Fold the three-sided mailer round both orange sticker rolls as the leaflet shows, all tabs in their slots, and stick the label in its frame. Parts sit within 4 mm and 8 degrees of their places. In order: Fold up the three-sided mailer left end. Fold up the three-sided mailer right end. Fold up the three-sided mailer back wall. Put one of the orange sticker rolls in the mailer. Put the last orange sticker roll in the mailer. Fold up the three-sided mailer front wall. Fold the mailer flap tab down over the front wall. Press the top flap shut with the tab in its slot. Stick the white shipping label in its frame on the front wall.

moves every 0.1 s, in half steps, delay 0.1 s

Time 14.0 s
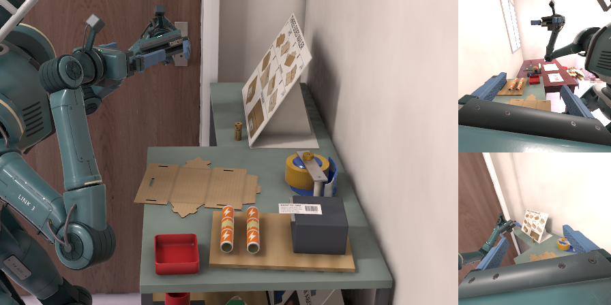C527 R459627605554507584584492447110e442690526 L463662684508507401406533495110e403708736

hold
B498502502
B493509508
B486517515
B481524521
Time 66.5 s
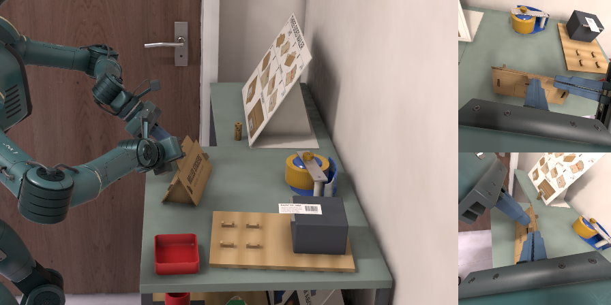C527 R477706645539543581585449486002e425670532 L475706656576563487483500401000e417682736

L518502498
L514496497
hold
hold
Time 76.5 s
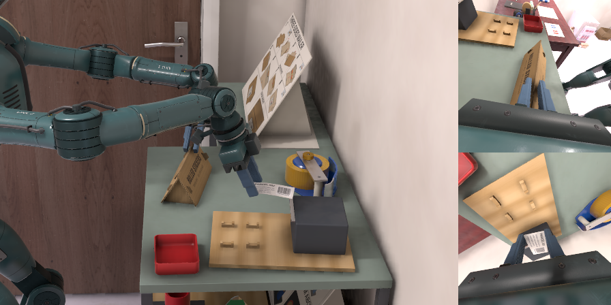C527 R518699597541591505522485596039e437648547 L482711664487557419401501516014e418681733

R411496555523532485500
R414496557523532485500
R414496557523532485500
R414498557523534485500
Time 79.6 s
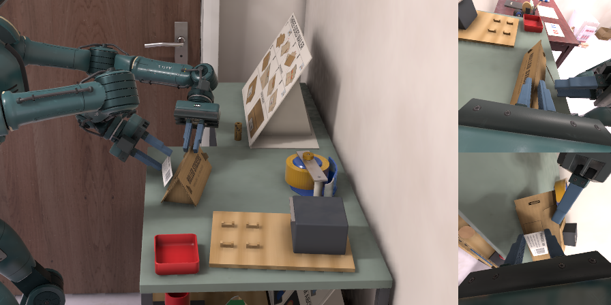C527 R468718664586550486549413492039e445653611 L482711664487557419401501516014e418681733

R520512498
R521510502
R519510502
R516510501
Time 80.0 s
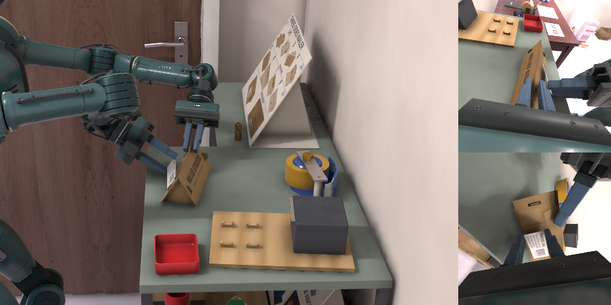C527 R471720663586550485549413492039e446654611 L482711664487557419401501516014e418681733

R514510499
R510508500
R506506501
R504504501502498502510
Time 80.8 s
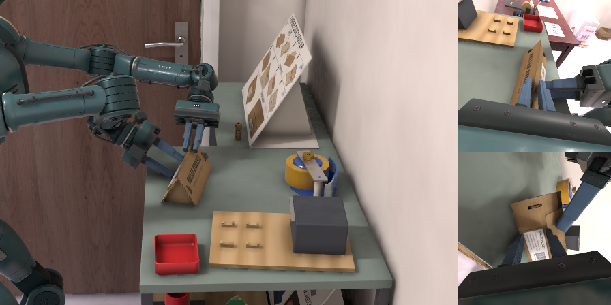C527 R475723663586550486549413492044e446655610 L482711664487557419401501516014e418681733

hold
R494498489500500500486
R485496475500500502471
R484496452
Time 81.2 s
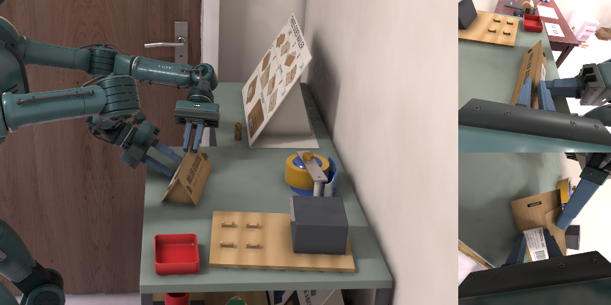C527 R474722662585550487549413492031e446655609 L482711664487557419401501516014e418681733

R487498435500500500486
R493502434
R499506445
R505508466
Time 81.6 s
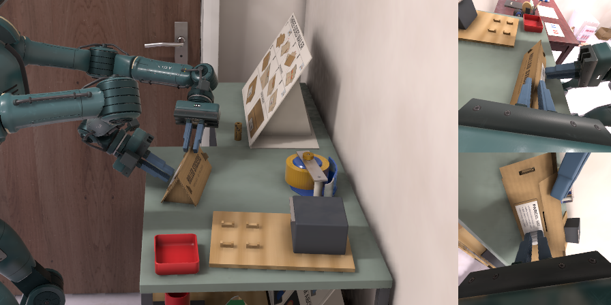C527 R472722648585550487550414492013e448652598 L482711664487557419401501516014e418681733

R509508484
R509506496
R507504505
R508504519
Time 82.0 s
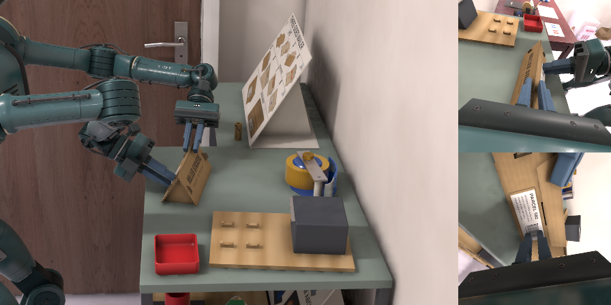C527 R473723646585550487549413492013e449652596 L482711664487557419401501516014e418681733

R511504534
R512504547
R513502552
R511502551
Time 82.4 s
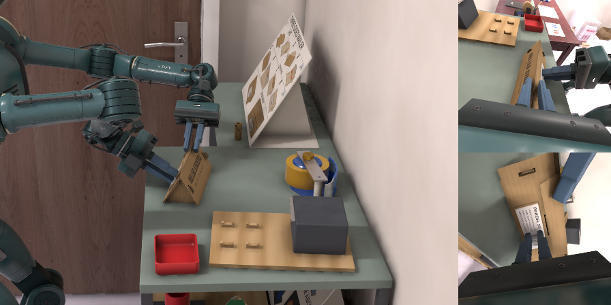C527 R474723653585550486549413492013e448654600 L482711664487557419401501516014e418681734

R511502551
R511502543
R509502533
R506502519
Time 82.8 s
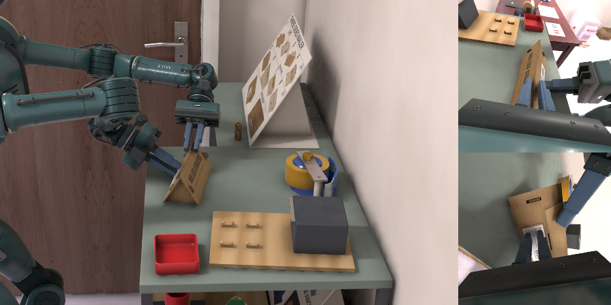C527 R475723662585550486549414492013e446656609 L482711664488557419401501516014e418681734

hold
R505502503
hold
R500500502 L495510497500502502505
R486490503500500502500 L495508497
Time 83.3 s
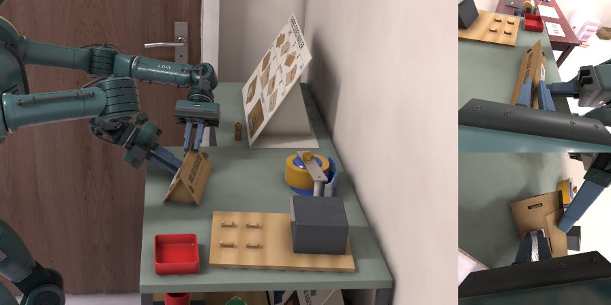C527 R476723664585550486550414492013e446656609 L482711664488557419401501516014e418681734

R468476505501500506530 L497504496500502502519
R456464505503500514500 L498492498
R454458503502500522540 L500480502502500500517
R457454501503500526540 L503472516504496499500
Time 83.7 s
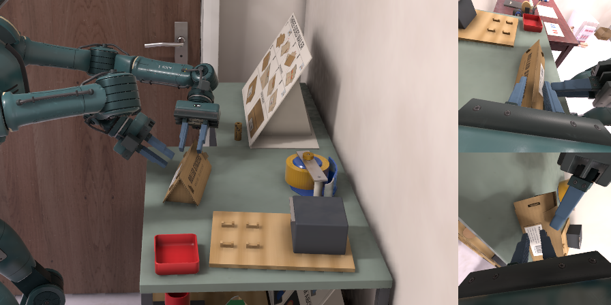C527 R468718664581557487556418491027e446653609 L481710664486557419401500517038e418681733

R459454500504500528540e501466473 L504466530506494501510
R474470501504500520535 L507460542510492500500
L508456549512490500507
L509454553512490500500
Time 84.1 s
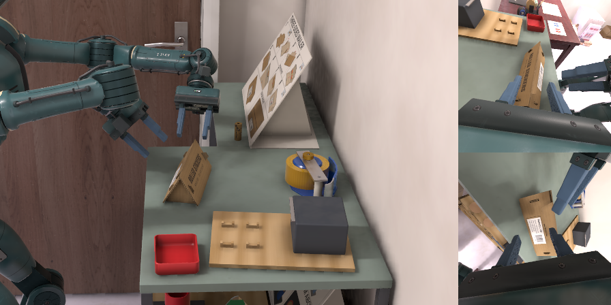C527 R461710664571570489569428489067e447647604 L483701672491563423401499511060e417675739

L506460550513492501500
R500500500 L504476530508494500500
L502492512
hold
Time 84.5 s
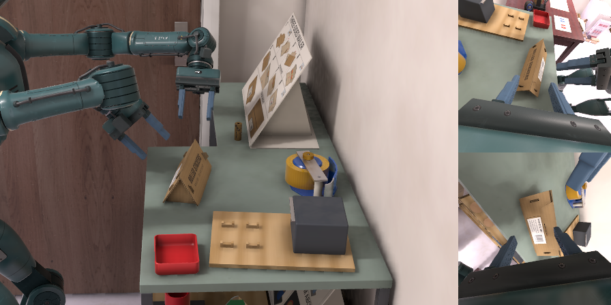C527 R462710664571569489569428489075e447647604 L483695679495567426400498506060e415670742

hold
hold
hold
hold
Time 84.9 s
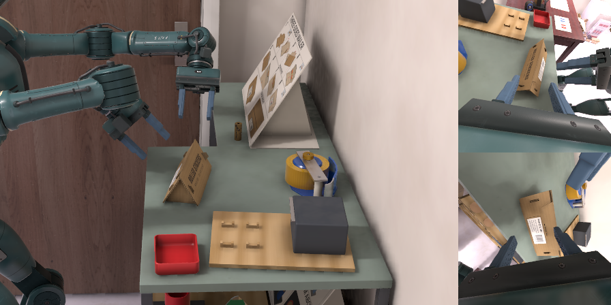C527 R462710664571569489569428489075e447647604 L483695679495567426400499506060e415670742

hold
hold
hold
hold
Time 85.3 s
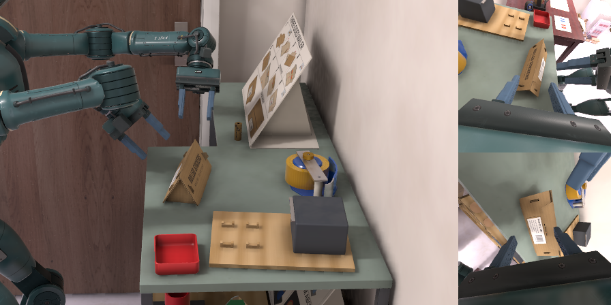C527 R462710664571569489569428489075e447647604 L483695679495567426400499506060e415670742

done
